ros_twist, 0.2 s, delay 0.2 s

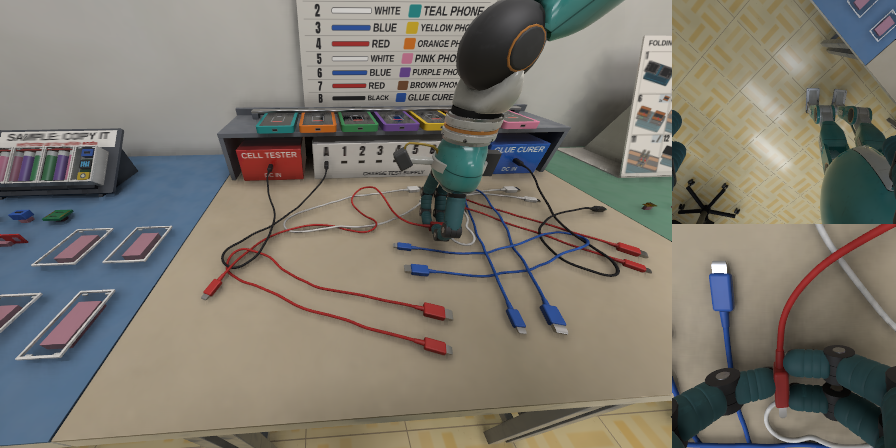R 247 -375 15, -1 0 -100, 61 -79 0, 3, tips 0 -12 129, 12 8 130, -12 8 130. L 346 331 490, 0 0 -100, 0 -100 0, 126, tips 0 75 145, 12 -74 147, -12 -74 147. Base. Head -46 39. Camera 168 -61 255, 54 -56 -63, -72 -70 0

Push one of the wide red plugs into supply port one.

right_twist: {linear: {x: 0.001, y: 0.003, z: -0.014}, angular: {x: -0.03, y: -0.02, z: -0.79}}
right_gripper: {position: 0.000}
right_thumb: {thumb_x: 0.000, thumb_y: 0.000, thumb_z: 0.000}
right_index: {index_x: 0.000, index_y: 0.000, index_z: 0.000}
right_middle: {middle_x: 0.000, middle_y: 0.000, middle_z: 0.000}
left_twist: {linear: {x: 0.000, y: 0.000, z: 0.000}, angular: {x: 0.00, y: 0.00, z: 0.00}}
left_gripper: {position: 0.126}
left_thumb: {thumb_x: 0.000, thumb_y: 0.000, thumb_z: 0.000}
left_index: {index_x: 0.000, index_y: 0.000, index_z: 0.000}
left_middle: {middle_x: 0.000, middle_y: 0.000, middle_z: 0.000}
cmd_vel: {linear: {x: 0.000, y: 0.000}, angular: {z: 0.00}}
head: {pan: 0.00, tilt: 0.00}
